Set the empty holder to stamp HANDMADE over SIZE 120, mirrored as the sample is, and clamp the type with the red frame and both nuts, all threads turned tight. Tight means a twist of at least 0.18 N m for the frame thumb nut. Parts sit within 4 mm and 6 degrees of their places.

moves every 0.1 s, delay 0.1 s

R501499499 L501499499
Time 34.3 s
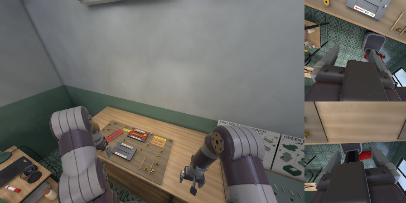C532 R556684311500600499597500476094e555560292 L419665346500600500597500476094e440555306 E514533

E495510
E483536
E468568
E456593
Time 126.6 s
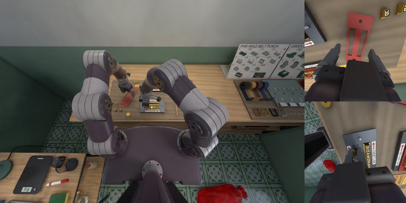C562 R487680335494600500501500600015e514564306 L451681365501600500408501540089e451567325 E500562

R499502500500500500500 L501500500
L501500499
hold
R501499499
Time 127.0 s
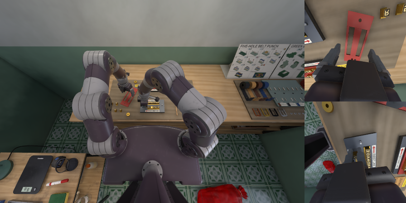C562 R485681336493600500501500600015e513565306 L450682366500600499408501538089e451568326 E500562

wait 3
R502499499 L502499499
hold
hold
L501498499
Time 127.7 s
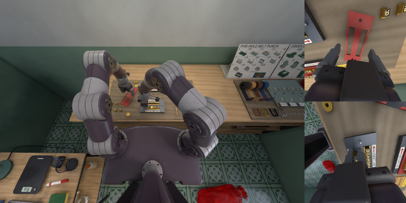C562 R485681335493600500501500600015e513565306 L450682366500600499408501538089e451568326 E500562

hold
R501501499 L501500499
R502508499498500500500 L501507499
R502516499496500500500 L501514500
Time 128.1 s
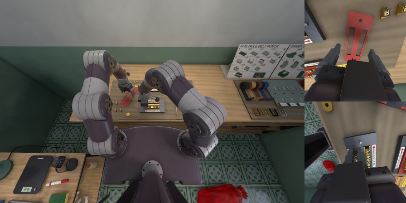C562 R485681336493600500501500600015e513565306 L450682366500600500408501538089e451568326 E500562

R502516499496500500500 L501518500
R502512499 L501517500501500500500
R502506500 L501516499
R502502502 L501514498
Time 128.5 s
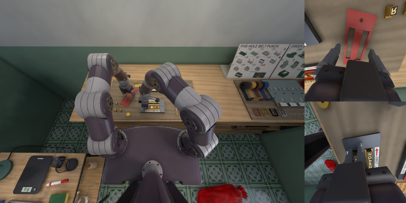C562 R486688335493600495501505600015e512571310 L451690366501600500408501538089e451574329 E500562

R502501500502500500500 L500510498
R502502499504499500500 L500507499
R503503499504499500500 L501504500
R503503498503500500500
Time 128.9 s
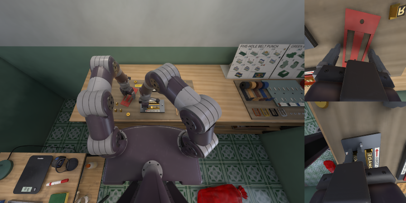C562 R486689336493600498500502600015e512571310 L451694366501600500408501538089e451577331 E500562

hold
L501499499
hold
hold
R503500499500500500513 L501499499500500501479
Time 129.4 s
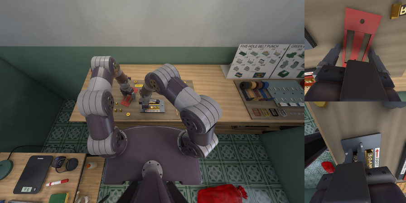C562 R486690336493600500500500600015e512571309 L451695366501600500408500538089e451577330 E500562

hold
hold
hold
R501497499 L500497499
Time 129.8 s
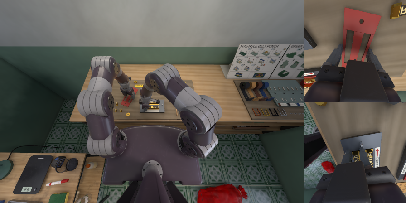C562 R487690335493600500500500600028e511571309 L450695366500600500408500538076e451578330 E500562

R501490499 L500485499
R502482499500500500507 L501473500
R509481499500498500500 L503470498500501500500
R519486500500495499500 L507475496500504500500
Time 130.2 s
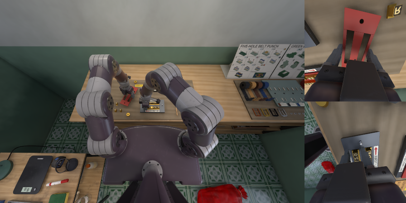C562 R487686335493600500500500600035e513568308 L451689366500600500408500538076e451573328 E500562

R535491502501491499500 L516484492500510500500
R552494503501487498500 L525491488500516500500
R568495503501482498500 L537496482500524500500
R578494503501479498500 L546498477499530500500
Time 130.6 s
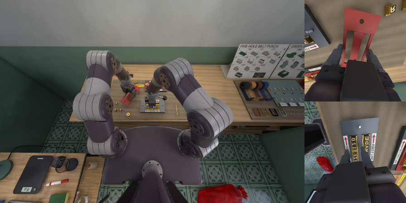C562 R501682337494600500487499599035e522563308 L457682363500600501414499551076e455567325 E500562

R583493504501478497500 L552498474499534500500
R583493504501478497500 L553498474500535499500
R583493504501478496500 L552499474500535499500
R581494504501479496500 L550499474499534499500
